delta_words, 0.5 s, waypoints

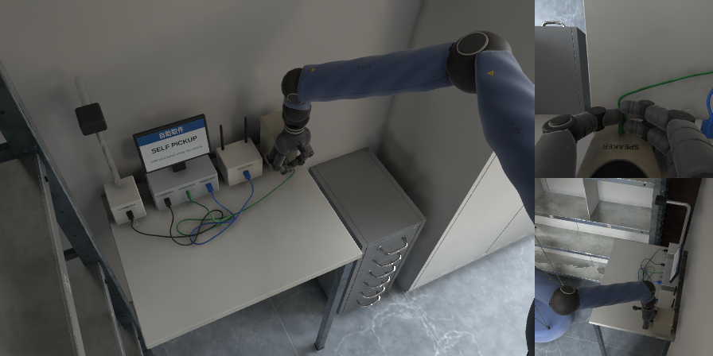R 92 1118 933, -2 100 4, -92 0 -38, 0, tips 0 -13 160, 15 4 161, -15 11 160. Base. Camera 1166, 2 78 62, 100 -2 0

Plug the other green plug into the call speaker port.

R left 5 up 1 away 13 tipaway 0t500520485i500484489m500483491 B500500500
